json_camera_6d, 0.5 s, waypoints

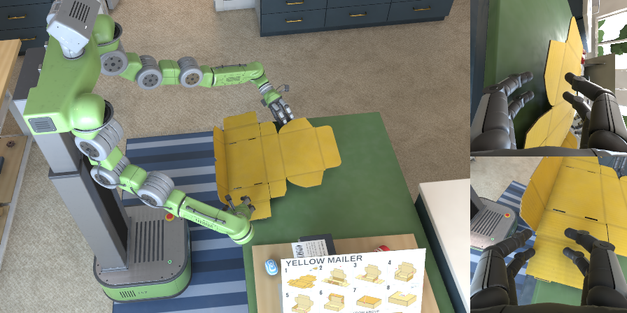R 6 191 1799, -4 -18 98, 88 -46 -5, 51, tips 19 -33 147, 18 33 147, -18 33 147, -18 -32 147. L 221 -151 2033, 53 84 -12, 1 -15 -99, 50, tips 18 33 147, 18 -33 147, -18 -33 147, -18 33 147. Base. Camera 2350, -5 -63 -78
{"right": {"position": [0.006, 0.191, 1.799], "rotation": [-0.464, -0.868, -0.178, 0.885, -0.463, -0.053], "gripper": 0.051, "thumb": [0.019, -0.033, 0.147], "index": [0.018, 0.033, 0.147], "middle": [-0.018, 0.033, 0.147], "ring": [-0.018, -0.032, 0.147]}, "left": {"position": [0.221, -0.151, 2.033], "rotation": [0.847, -0.523, 0.091, 0.013, -0.151, -0.988], "gripper": 0.050, "thumb": [0.018, 0.033, 0.147], "index": [0.018, -0.033, 0.147], "middle": [-0.018, -0.033, 0.147], "ring": [-0.018, 0.033, 0.147]}, "base": [0.000, 0.000, 0.000]}

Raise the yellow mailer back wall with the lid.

{"right": {"position": [0.007, 0.189, 1.797], "rotation": [-0.465, -0.867, -0.179, 0.884, -0.464, -0.053], "gripper": 0.051, "thumb": [0.019, -0.034, 0.147], "index": [0.018, 0.033, 0.147], "middle": [-0.018, 0.033, 0.147], "ring": [-0.018, -0.037, 0.147]}, "left": {"position": [0.233, -0.114, 2.005], "rotation": [0.851, -0.517, 0.088, 0.006, -0.158, -0.987], "gripper": 0.050, "thumb": [0.018, 0.033, 0.146], "index": [0.018, -0.033, 0.147], "middle": [-0.018, -0.033, 0.146], "ring": [-0.018, 0.033, 0.147]}, "base": [0.000, 0.000, 0.000]}
